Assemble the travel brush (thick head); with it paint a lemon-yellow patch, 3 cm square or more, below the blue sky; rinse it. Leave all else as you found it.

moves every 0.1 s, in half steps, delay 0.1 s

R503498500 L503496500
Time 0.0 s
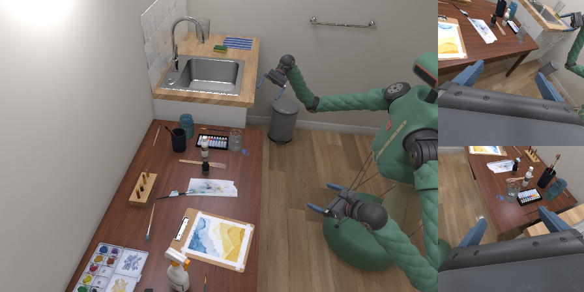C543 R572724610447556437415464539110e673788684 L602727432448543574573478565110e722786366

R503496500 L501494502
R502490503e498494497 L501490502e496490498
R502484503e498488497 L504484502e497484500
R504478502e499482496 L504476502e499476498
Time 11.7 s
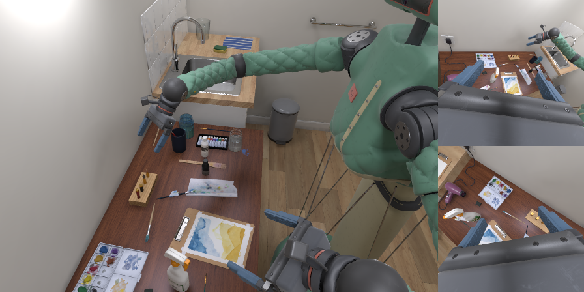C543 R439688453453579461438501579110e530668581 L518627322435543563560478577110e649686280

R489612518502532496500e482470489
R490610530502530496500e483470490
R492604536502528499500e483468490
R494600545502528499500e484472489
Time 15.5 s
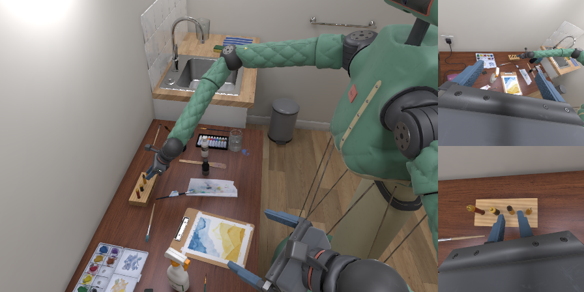C543 R421768487440580496493499600027e521656574 L518627322435543563560478577110e649686280

R474532499e489524456
R480528500e489520458
R486520501
R492508503
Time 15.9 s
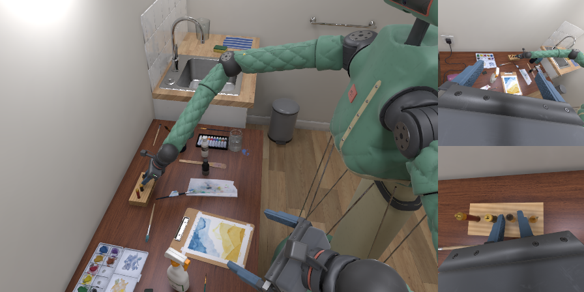C543 R416774486440580496493500600027e520659569 L518627322435543563560478577110e649686280

hold
hold
R503496500498500501473
hold
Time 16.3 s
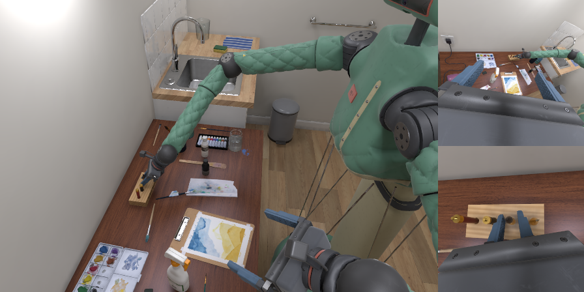C543 R415774486440580496493500600027e520660568 L518627322435543563560478577110e648686280

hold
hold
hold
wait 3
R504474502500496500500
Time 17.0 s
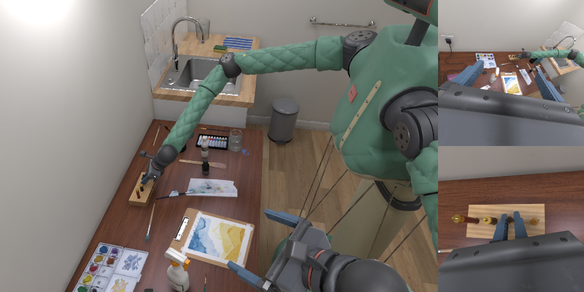C543 R415774486440580496493500600014e520660568 L518627322435543563560478577110e648686280

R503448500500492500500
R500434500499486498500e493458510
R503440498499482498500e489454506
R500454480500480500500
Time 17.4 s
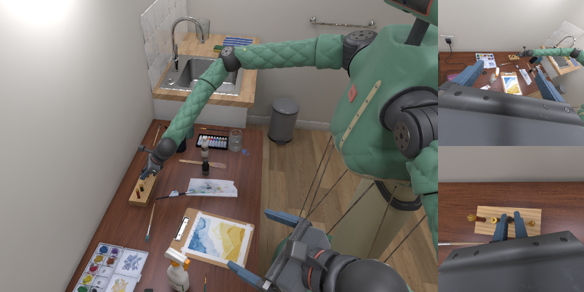C543 R415764486440580491485500599015e520655572 L518627322435543563560478577110e649686280

R498476464500480500500
R496492455500480500500
R495498454500482500500 L501498502
R497506472500490500500e484504459
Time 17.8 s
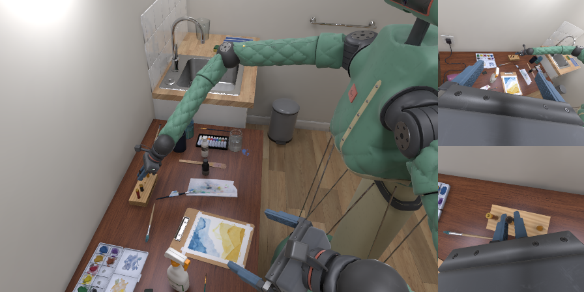C543 R415760478442580482471500596014e518649570 L518627322435543563560478577110e649686280

R502512489500494500500
R504510499
R502508503
R502506503
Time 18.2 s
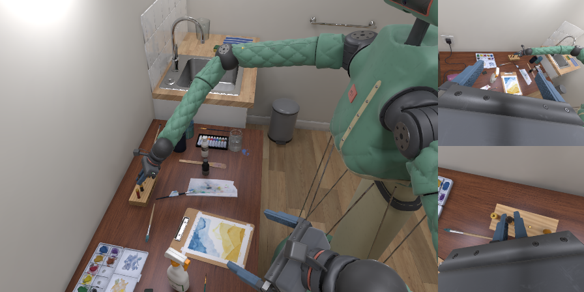C543 R414763475443580480467500594014e516650566 L518627323435543563560478577110e649686280

R504508502
R503508500
R503506500
R504506502
